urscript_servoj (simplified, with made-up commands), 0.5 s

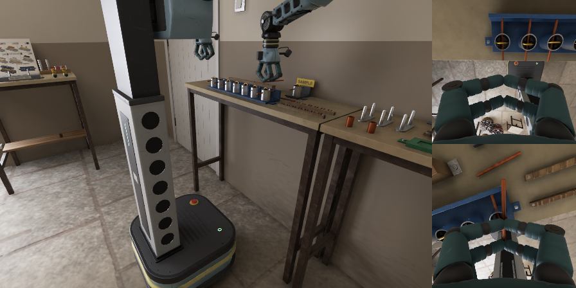R joints 89 43 -108 120 -100 74 7, 379 -122 897, 1 0 -100, -31 -95 0, 0, tips 19 -6 109, 19 6 109, -19 6 109, -19 -6 109. L joints 93 82 -101 139 -96 84 -33, 325 265 960, 0 0 -100, 0 -100 0, 0, tips 19 6 109, 19 -7 109, -19 -7 108, -19 6 108. Torso joints 729. Base. Camera -314 -755 1063, 51 74 -43, 82 -57 -1
right: servoj([1.5579, 0.7478, -1.8869, 2.0904, -1.7532, 1.2908, 0.1155])
right: rq_move(255)
right: set_thumb([0.019, -0.006, 0.109])
right: set_index([0.019, 0.006, 0.109])
right: set_middle([-0.019, 0.006, 0.109])
right: set_ring([-0.019, -0.006, 0.109])
left: servoj([1.6202, 1.4320, -1.7663, 2.4282, -1.6790, 1.4703, -0.5739])
left: rq_move(255)
left: set_thumb([0.019, 0.006, 0.109])
left: set_index([0.019, -0.007, 0.109])
left: set_middle([-0.019, -0.007, 0.108])
left: set_ring([-0.019, 0.006, 0.108])
set_torso([0.729])
set_base([0.000, 0.000, 0.0000])

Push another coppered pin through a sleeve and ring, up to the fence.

right: servoj([1.5354, 0.5114, -1.8996, 2.2480, -1.8124, 1.3181, 0.2149])
right: set_thumb([0.019, 0.002, 0.102])
right: set_index([0.019, -0.007, 0.098])
right: set_middle([-0.019, -0.006, 0.100])
right: set_ring([-0.019, 0.007, 0.098])
left: servoj([1.6215, 1.4318, -1.7652, 2.4291, -1.6776, 1.4716, -0.5729])
left: set_thumb([0.019, 0.005, 0.108])
left: set_index([0.019, -0.006, 0.108])
left: set_middle([-0.019, -0.005, 0.107])
left: set_ring([-0.019, 0.005, 0.107])
set_base([0.000, 0.000, -0.0002])
